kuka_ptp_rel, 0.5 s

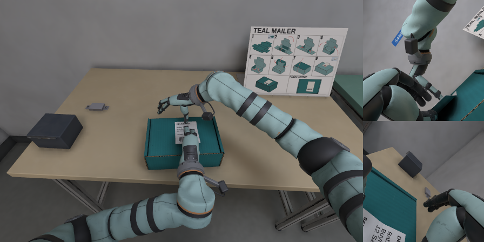R joints 65 29 -44 80 99 -65 -9, 557 30 108, 8 24 -97, 27 93 25, 81, tips 13 -10 103, 17 89 104, 3 90 106. L joints 35 9 -62 113 -20 -109 102, 453 -24 115, 77 6 -64, -64 -6 -77, 16, tips 11 -25 104, 17 -52 105, 3 -53 104. Torso joints 253. Base. Head 0 40. Camera 137 0 529, 69 0 -73, 0 -100 0

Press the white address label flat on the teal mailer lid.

R: PTP_REL {A1 -0.14, A2 -0.11, A3 -0.03, A4 -0.19, A5 -0.04, A6 0.10, A7 -0.22}
R: SET_thumb({thumb_x -0.6, thumb_y -1.0, thumb_z -1.2})
L: PTP_REL {A1 -2.91, A2 -2.88, A3 0.86, A4 4.43, A5 5.19, A6 -5.42, A7 -3.55}
L: GRIP(22.1)
L: SET_thumb({thumb_x 1.2, thumb_y 0.9, thumb_z 1.0})
L: SET_middle({middle_x 0.0, middle_y 0.5, middle_z 1.0})
SET_torso({t1 1.2})
